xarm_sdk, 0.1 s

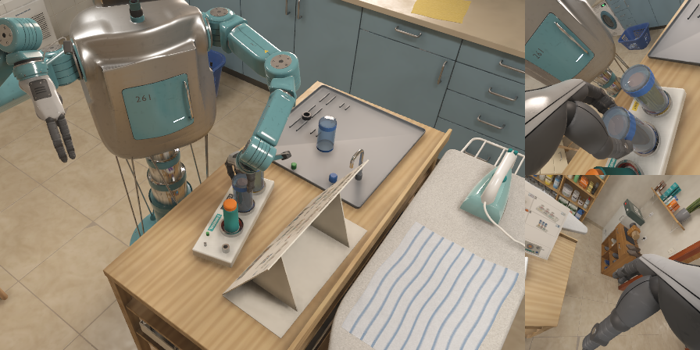R 443 -273 443, 0 0 -100, 100 0 0, 96, tips 15 -12 123, 21 106 124, 4 106 125. L 459 127 138, 1 0 -100, 98 18 1, 50, tips 16 -14 124, 24 -79 125, 6 -79 125. Base. Camera 1342 -221 1142, -63 29 -72, 43 90 0
right.set_servo_cartesian([442.5, -272.8, 443.1, 179.9, 0.0, 90.1])
right.set_gripper_position(850)
right.move_thumb(15.0, -12.0, 123.1)
right.move_index(21.2, 105.6, 124.3)
right.move_middle(4.0, 106.3, 125.3)
left.set_servo_cartesian([458.6, 127.5, 138.2, 179.5, 0.0, 100.3])
left.set_gripper_position(444)
left.move_thumb(15.8, -14.1, 124.2)
left.move_index(24.1, -79.4, 125.3)
left.move_middle(5.6, -79.1, 125.3)
base.move(0.0, 0.0, 0.0)

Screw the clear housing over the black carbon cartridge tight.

right.set_servo_cartesian([442.3, -272.8, 443.1, 179.9, 0.0, 90.1])
left.set_servo_cartesian([458.6, 127.5, 140.2, 179.4, -0.3, 88.6])
left.set_gripper_position(312)
left.move_thumb(16.1, -37.9, 119.3)
left.move_index(22.7, -66.9, 123.5)
left.move_middle(5.8, -66.4, 122.1)
base.move(0.0, 0.1, 0.0)
